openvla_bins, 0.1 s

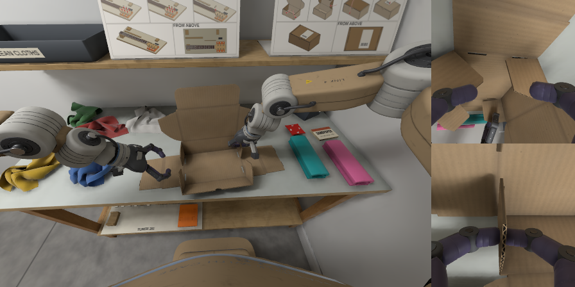R 97 11 600, -13 34 93, -98 8 -17, 0, tips 0 -9 129, 0 5 130. L -169 70 503, 50 26 83, -47 -72 51, 50, tips 0 34 131, 0 -33 132. Base. Head -3 49. Camera 1308, 0 -66 -75

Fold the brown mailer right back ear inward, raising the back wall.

128 128 128 128 128 128 0 128 128 128 128 128 128 125 131 133 132 141 134 101 128 128 128 128 128 128 128 128 128 128 128
